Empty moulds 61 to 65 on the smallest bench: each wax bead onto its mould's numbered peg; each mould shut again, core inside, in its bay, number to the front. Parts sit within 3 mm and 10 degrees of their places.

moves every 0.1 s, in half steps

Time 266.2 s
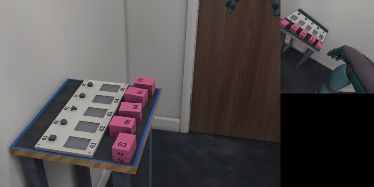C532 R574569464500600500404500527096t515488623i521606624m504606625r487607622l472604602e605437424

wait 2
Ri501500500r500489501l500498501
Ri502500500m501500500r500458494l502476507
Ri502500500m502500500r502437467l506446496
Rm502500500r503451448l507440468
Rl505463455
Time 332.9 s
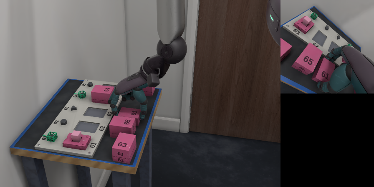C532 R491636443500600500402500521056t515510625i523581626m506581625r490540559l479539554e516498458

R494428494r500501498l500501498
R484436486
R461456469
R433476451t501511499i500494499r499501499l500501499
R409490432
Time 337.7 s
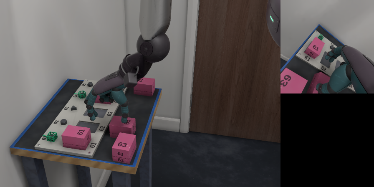C532 R480626426499600500403499522069t515505624i524589625m507589626r490541565l479540558e513489438

R568506525r500500502
R538506515r500499501l500499501
hold
hold
hold
R502510502e498510508
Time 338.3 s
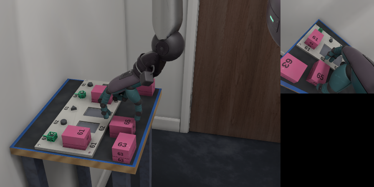C532 R486627429499600500403499522069t515505624i524589625m507589626r490540566l479539560e513490443

R502520502500500498500e496522512
R502538500e490538510
R502546500e486548502
R502548500
R502540502
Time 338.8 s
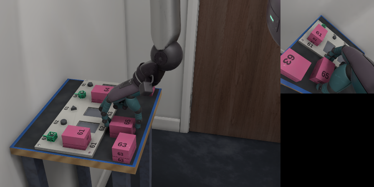C532 R486635429500600500403500522069t515505624i524589625m507589626r490540566l479539560e511497444

R502528502
R502518500t500505500i500495500m500495500
R500508500
R498502502t500505500i500495500m500495500
R498500502t500504500i500495500m500495500
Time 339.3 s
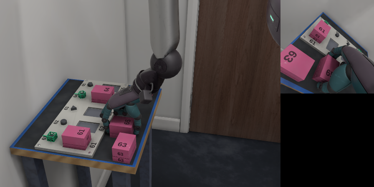C532 R486639429500600500403500522061t515509624i524584625m507584626r490540566l479539560e510502444

Rt499500500i500495500m500495500
Rt500502500i500499500m500499500
Rt500508500i499499500m500498499r500500499l500501499
Rt501514499i499497500m500496499r500500497l501500497
Rt500515499i499495500m500495499l501501497
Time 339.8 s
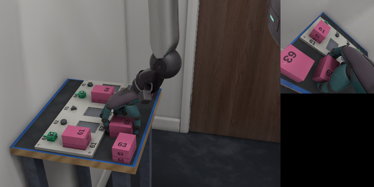C532 R486639429500600500403500522057t516510624i523582626m507582625r490540564l479539558e510502444

Rt500514499i500493500m500493499r500500497
Rt500514499i500492499r500500497l501500498
R500492508l500500498
R498482522498500502500r500500497l500500498
R491462548
R485438580496500502500t501514499i499494500r500501497l500501498
